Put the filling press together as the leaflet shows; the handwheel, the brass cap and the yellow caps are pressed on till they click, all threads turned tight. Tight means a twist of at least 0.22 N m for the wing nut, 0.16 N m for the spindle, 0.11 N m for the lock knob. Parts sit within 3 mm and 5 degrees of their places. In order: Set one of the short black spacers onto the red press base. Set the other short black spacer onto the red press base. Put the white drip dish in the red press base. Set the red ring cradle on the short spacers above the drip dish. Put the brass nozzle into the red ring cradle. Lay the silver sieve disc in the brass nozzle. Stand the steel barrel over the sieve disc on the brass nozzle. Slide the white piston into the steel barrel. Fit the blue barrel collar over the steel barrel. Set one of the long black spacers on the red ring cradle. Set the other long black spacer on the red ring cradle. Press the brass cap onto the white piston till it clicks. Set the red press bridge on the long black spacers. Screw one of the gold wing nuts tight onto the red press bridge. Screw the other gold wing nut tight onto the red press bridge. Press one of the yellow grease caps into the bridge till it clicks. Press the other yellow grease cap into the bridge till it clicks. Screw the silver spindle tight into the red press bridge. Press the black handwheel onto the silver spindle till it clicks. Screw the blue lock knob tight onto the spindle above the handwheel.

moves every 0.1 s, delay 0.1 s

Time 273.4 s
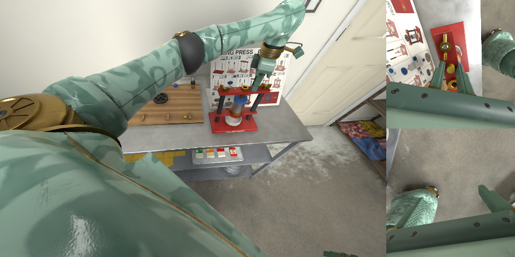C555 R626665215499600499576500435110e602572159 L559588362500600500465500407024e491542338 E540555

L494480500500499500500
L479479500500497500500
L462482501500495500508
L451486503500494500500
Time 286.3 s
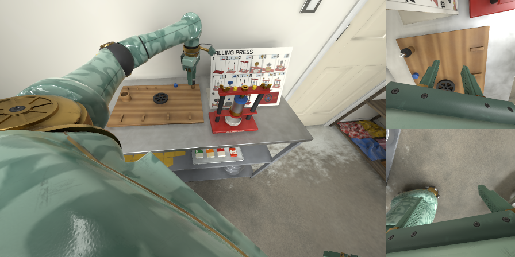C555 R626665215499600499576500435110e602572159 L491606399500600499468499405046e439554349 E540555

L481520519
L488513512500499500500
L495506506
hold
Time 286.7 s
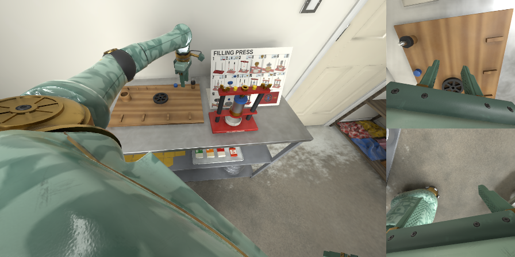C555 R626665215499600499576500435110e602572159 L485613405500600499469499405046e440556349 E540555

hold
hold
hold
B503501500
B507502500
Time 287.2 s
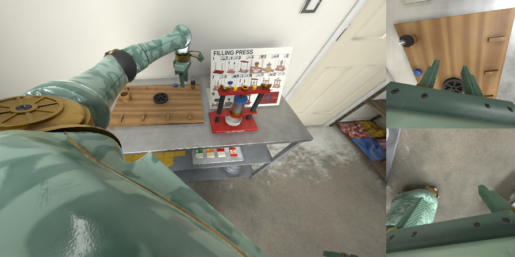C555 R626665215499600499576500435110e603572160 L485613405500600499469499405046e440556349 E540555

B512503500
B516504500
B519505500
B522506500
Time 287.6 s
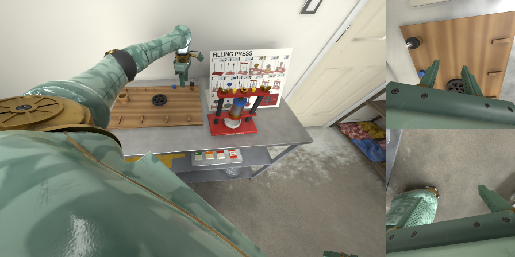C555 R626665215499600499576500435110e603572160 L485613405500600499469499405046e441556350 E540555

B525507499
B526507499
B526507500
B524506500
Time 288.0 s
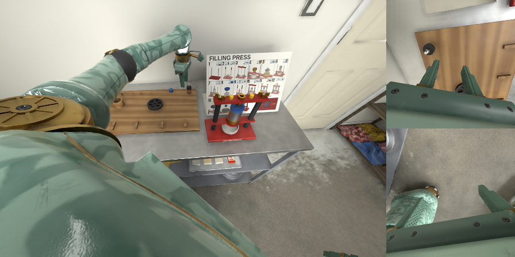C555 R626665215499600499576500435110e603572160 L485613405500600499469499405046e441556350 E540555

B523506500
B520505500
B516504500
L499499499 B512503500
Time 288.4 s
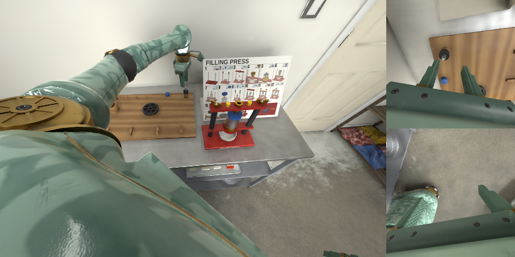C555 R626665215499600499576500435110e603572159 L485613405500600499469499405046e440556349 E540555

B508502500
hold
hold
hold
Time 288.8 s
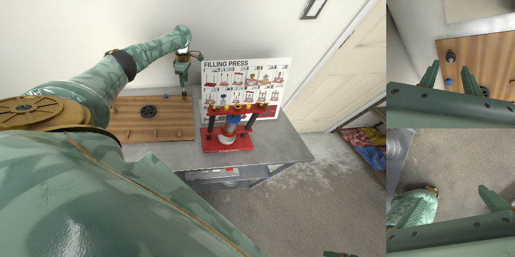C555 R626665215499600499576500435110e602572159 L485613405500600499469499405046e440556349 E540555

hold
hold
L500505500
L499510500501500500500
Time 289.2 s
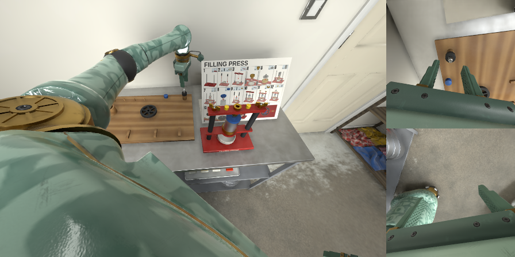C555 R626665215499600499576500435110e602572159 L485614405500600499469499405046e440556349 E540555

L499511500
L500508501
L500505500
hold
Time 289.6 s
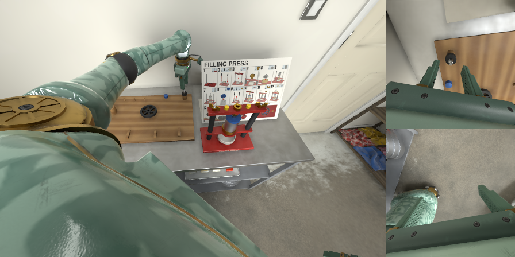C555 R626665215499600499576500435110e602572159 L485617406500600500469500405046e441558348 E540555

hold
hold
L499509500
L498519500500501500500
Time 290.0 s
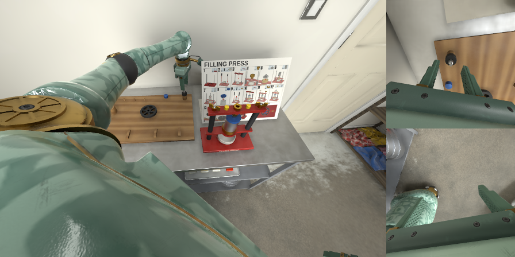C555 R626665215499600499576500435110e602572159 L485619406500600500469500405046e441559348 E540555

L498523499
L499523499500501501500
L500518500
L499513500
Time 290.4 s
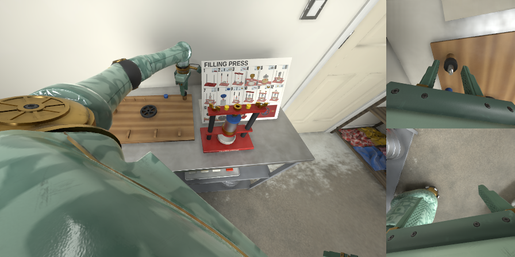C555 R626665215499600499576500435110e602572159 L484630406499600500468499405046e443563347 E540555

L500506500500500500500
L500501500
hold
L499499500500500500469
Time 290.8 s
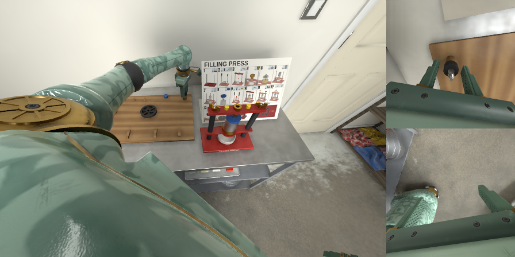C555 R626665215499600499576500435110e602572159 L484631406499600500468499405046e444564347 E540555

hold
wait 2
L500500499
hold
hold
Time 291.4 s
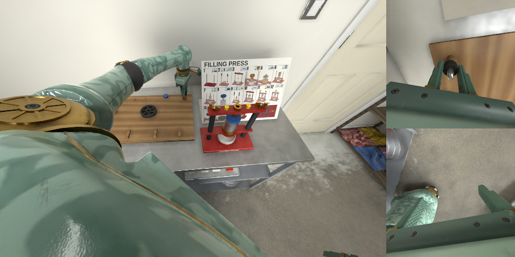C555 R626665215499600499576500435110e602572159 L484631406499600500468499405028e444564347 E540555

hold
L500489500
L500479500
L500473500500500499500
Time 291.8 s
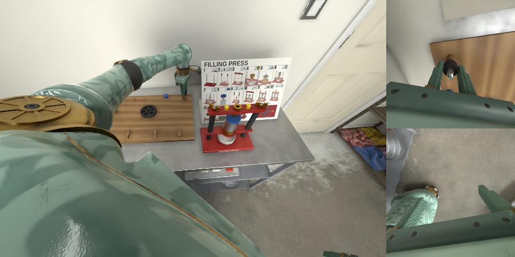C555 R626665215499600499576500435110e602572159 L484626406499600500468499405028e443562347 E540555

L501470499
L501462498500500499500
L502456496
L504451491
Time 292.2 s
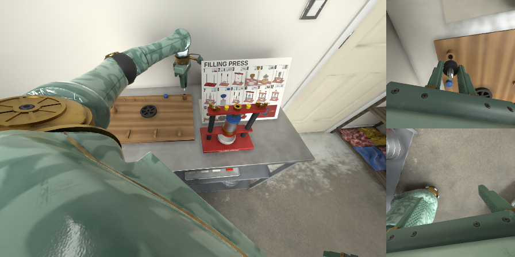C555 R626665215499600499576500435110e602572159 L485610405500600500468500405028e439556348 E540555

L507450486500501500500
L511452480
L515455474
L517458469499501500500
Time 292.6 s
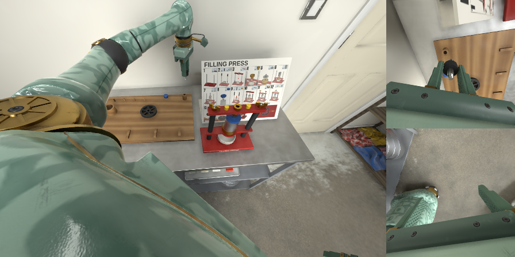C555 R626665215499600499576500435110e602572159 L489589397500600501467501406028e435548349 E540555

L518461465
L520463463
L521466463
L523471460499501500500
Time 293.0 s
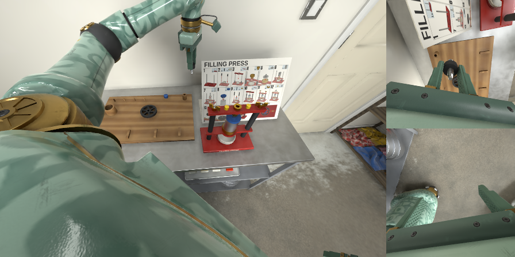C555 R626665215499600499576500435110e602572159 L499572379500600501466501406028e435539350 E540555

L524476456
L525485454
L527493453499501500500
L528500453
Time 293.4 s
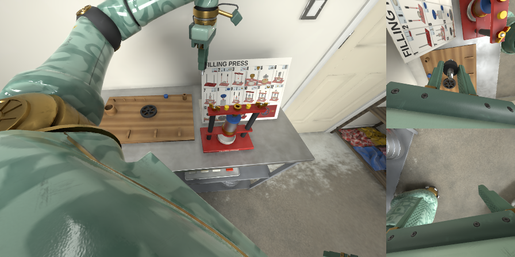C555 R626665215499600499576500435110e602572159 L508567362500600501465501406028e439532350 E540555

L529505453
L531508455499501500500
L534508458
L539507466
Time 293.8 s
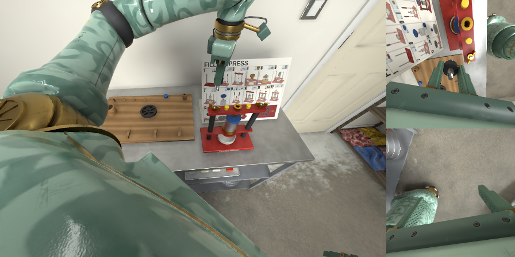C555 R626665215499600499576500435110e602572159 L522570342500600501464501407028e451531350 E540555

L540506475
L533507483
L522506490
L510503496
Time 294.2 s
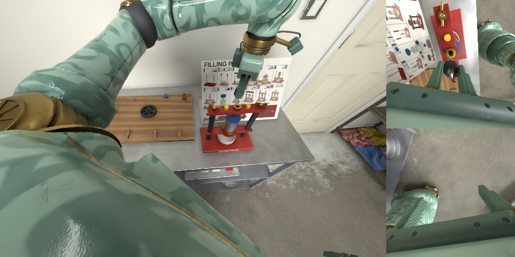C555 R626666215499600499576500435110e602572159 L536573334500600500464500407028e465531349 E540555

hold
L500500499
hold
hold
hold
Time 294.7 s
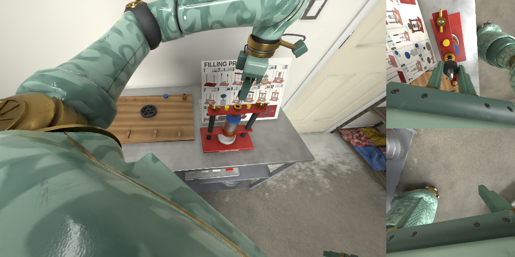C555 R626665215499600499576500435110e602572159 L536573334500600500464500407028e466531349 E540555

L500500500
L500502501499501501500
L500504501
L499505501499500500500
L499504501
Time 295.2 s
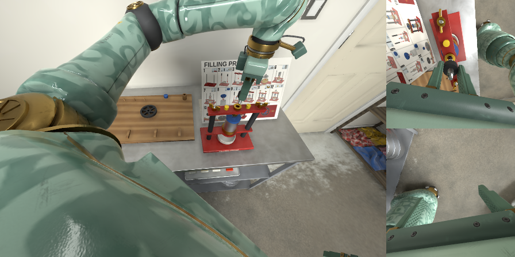C555 R626666215499600499576500435110e602572159 L536574334499600499463499407028e466532349 E540555

L499504500
L500505500
L500505500
L500504499
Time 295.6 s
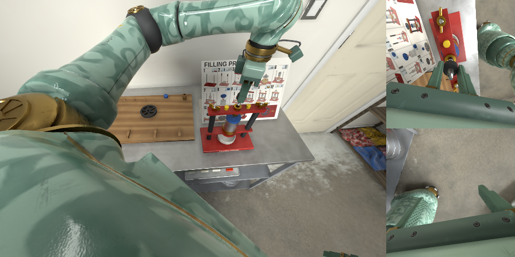C555 R626665215499600499576500435110e602572159 L536577335500600499464499407028e466534349 E540555

L499504499
L499504500
L500505500
L500505500
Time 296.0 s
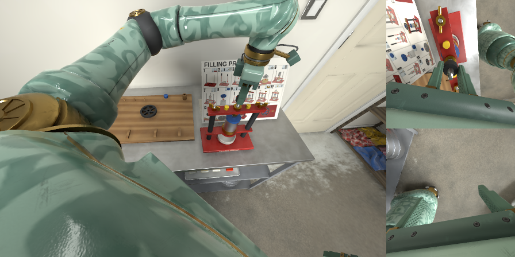C555 R626665215499600499576500435110e602572159 L536579335500600499464499407028e466535349 E540555

L499505499e501507500
L499504499
L500504500
L500504500
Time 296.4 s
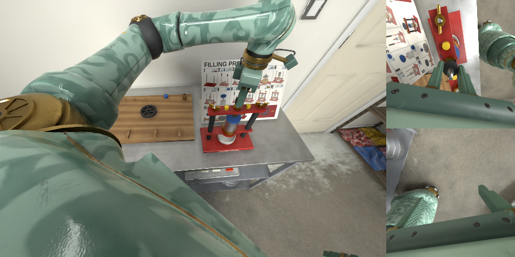C555 R626666215499600499576500435110e602572159 L536581334500600499464499407028e466538349 E540555

hold
hold
L500501500500516500500
L500501500500534499500
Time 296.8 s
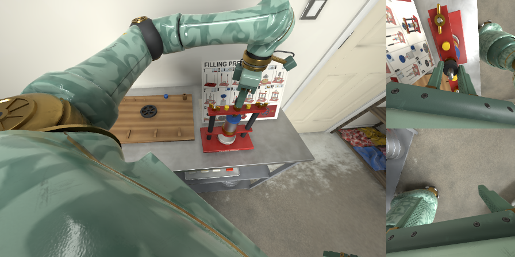C555 R626666215499600499576500435110e602572159 L536582335499600499455499411028e466539349 E540555

L500501500500546499500
L500501500500553499500e504520498
L500501500500555499500
L500502500500554499500
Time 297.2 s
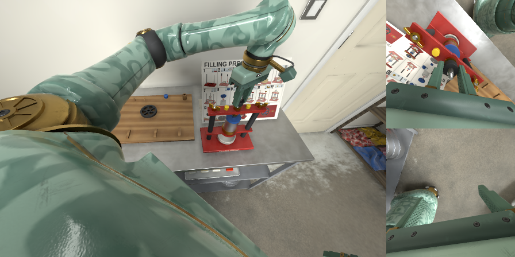C555 R626666215499600499576500435110e602572159 L536582334499600499406499466028e468546348 E540555

L500502500500555498500e501511499
L500502500499548498511
L500501500500510499500e498497501
L501500500500469500500
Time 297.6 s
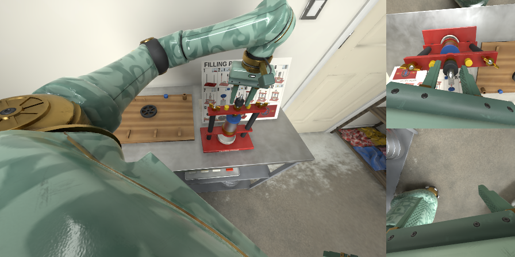C555 R626665215499600499576500435110e602572159 L536582334500600499402500519039e468548348 E540555

L500498500500450500500
L499498500500447500500
L499499500500447501500
L500499500500447501500e499485500
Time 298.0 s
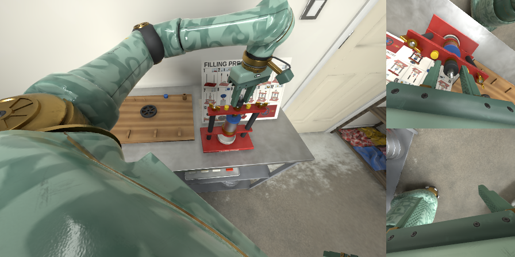C555 R626665215499600499576500435110e602572159 L536582334499600499423499436039e466539349 E540555

L500499500500447500500
L500499499500447500500
L500498500500447501500
L500498500500447501500
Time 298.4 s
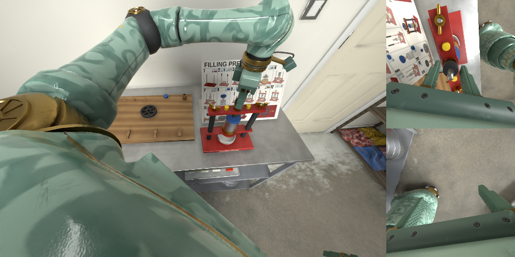C555 R626666215499600499576500435110e602572159 L536582335500600499483499401039e465532349 E540555

L500499499500447500500
L499499499500447500500
L499499500500448500500
L500499500500447500500
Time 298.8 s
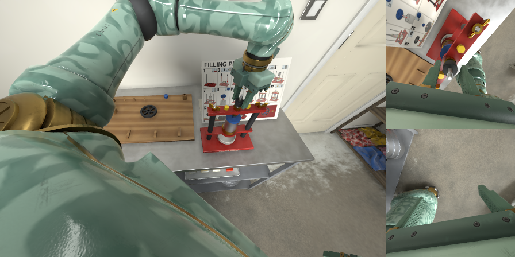C555 R626666215499600499576500435110e602572159 L536582335500600500567500426039e465524348 E540555

L500499499499447501500e501486497
L500498499499447501500
L500499500500446500500
L499499500500454500475
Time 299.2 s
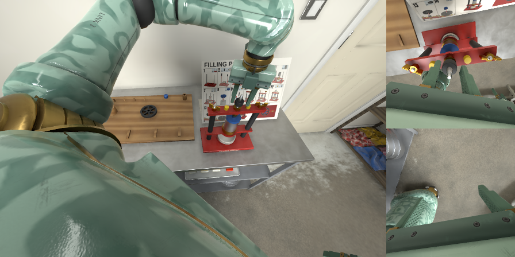C555 R626666215499600499576500435110e602572159 L536582335500600499599500488039e465517346 E540555

L499499500500492500500
L501499499500532499500
L501499499500550499500
L501499499500554499500
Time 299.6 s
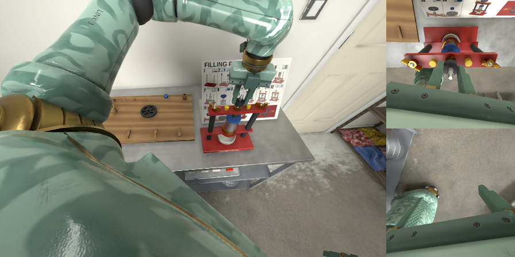C555 R626666215499600499576500435110e602572159 L536582334499600499589500455028e465519346 E540555

L501499499500555499500
L501499499500555499500
L501499499499554498500
L501499499499554498500
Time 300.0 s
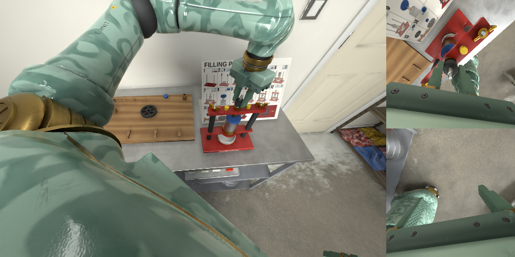C555 R626666215499600499576500435110e602572159 L536582335499600500529500404028e465526348 E540555

L501500500499554499500
L501500500499555499500e500523503
L501500500499555498500
L501500500499554499500
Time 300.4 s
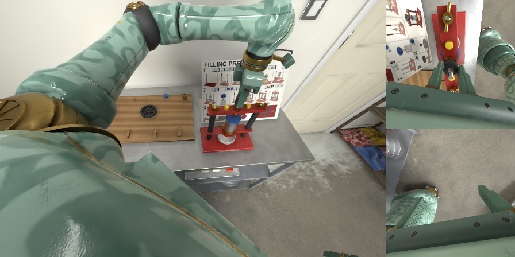C555 R626665215499600499576500435110e602572159 L536581334499600500459499409028e465534349 E540555

L501500500499555499500
L501500500499555499500
L500500500499554499500
L500500500500555499500e504521498
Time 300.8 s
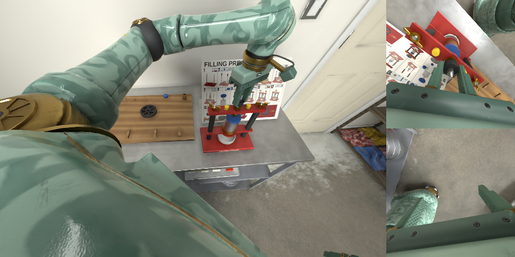C555 R626665215499600499576500435110e602572159 L536581334499600499403499476028e466541349 E540555

L500500500500555499500
L501500500499551499500
L501500500500531499500
L501500500500511499500
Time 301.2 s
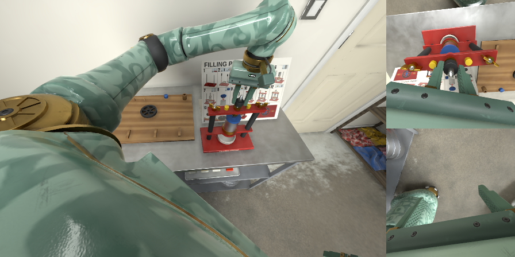C555 R626666215499600499576500435110e602572159 L536582335499600499405499532028e468547348 E540555

hold
hold
L500500500500478499511
L500500500500455499500e495490502
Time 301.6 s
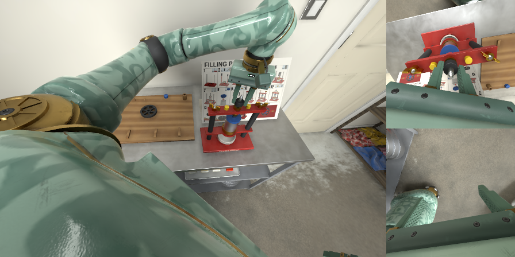C555 R626666215499600499576500435110e602572159 L536582335499600499401499511039e468546348 E540555

L500499500500447500500
L499499500500447500500
L499499500500448500500
L500499499500447500500
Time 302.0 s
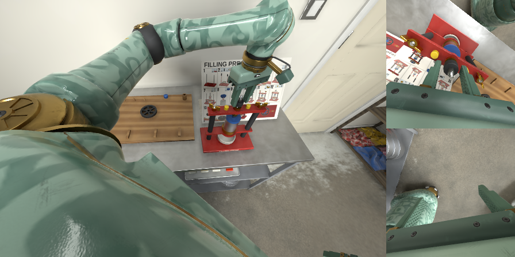C555 R626666215499600499576500435110e602572159 L536582335500600499417499445039e466539349 E540555

L500499500500447501500e498485500
L500499500500447501500
L500499500500447500500
L500499500500447500500
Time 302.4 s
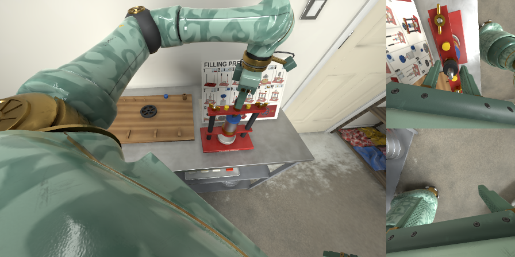C555 R626666215499600499576500435110e602572159 L536582335500600500483500402039e465532349 E540555

L499499500500447500500
L499499499500447501500
L500499499499447501500
L500499500500447500500
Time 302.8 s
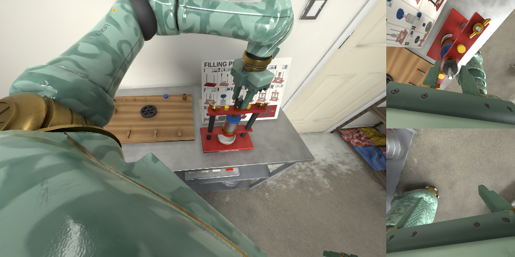C555 R626666215499600499576500435110e602572159 L536582335499600499559500419039e465524348 E540555

L500500500500447500500e499486498
L500500499500447500500
L500499499500447500500
L499499500500455500476
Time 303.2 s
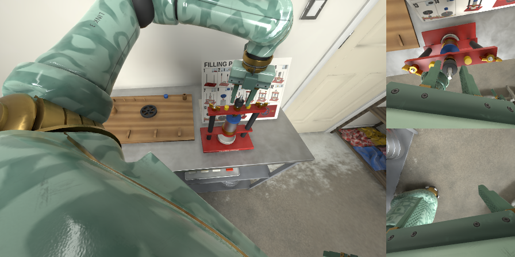C555 R626666215499600499576500435110e602572159 L536582334500600500599500488039e465516346 E540555

L499499500500492500500
L499500500500532500500
L501500500499550499500
L501500500500554499500
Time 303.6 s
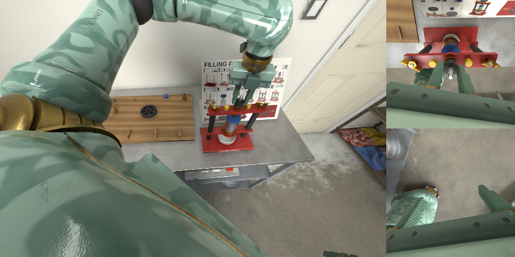C555 R626666215499600499576500435110e602572159 L536582335499600499593500464028e465519346 E540555

L500500500500555499500
L500500500500555499500
L500500500500554499500
L501500500499554499500
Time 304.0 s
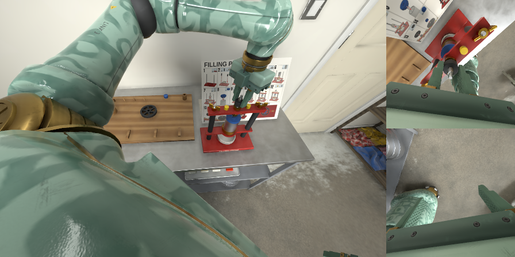C555 R626666215499600499576500435110e602572159 L536582335499600500537500407028e465526348 E540555

L500500500499553499500e500522503
L500500500499554498500
L500500500499554499500
L500500500499553499500
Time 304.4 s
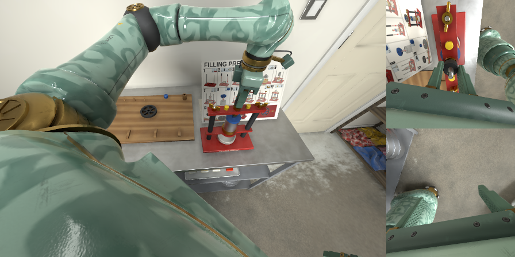C555 R626666215499600499576500435110e602572159 L536582335499600500458499409028e465534349 E540555

L500500500499553499500
L500500500500553499500
L500500500500554499500e504520499
L500501500500553499500
